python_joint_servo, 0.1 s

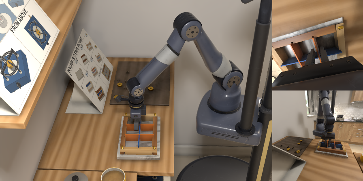R joints -38 40 91 -1 47 21, 421 275 905, 3 1 -100, 31 -95 0, 20. Torso joints 521. Base. Camera -83 1519 2138, 29 -74 -61, -94 -34 -4
arm.servo_j([-0.656, 0.704, 1.589, -0.018, 0.816, 0.358])
arm.gripper.move(0.020)
torso.move(0.521)
base.move(0.000, 0.000, 0.000)

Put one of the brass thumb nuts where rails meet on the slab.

arm.servo_j([-0.655, 0.664, 1.575, -0.018, 0.871, 0.365])
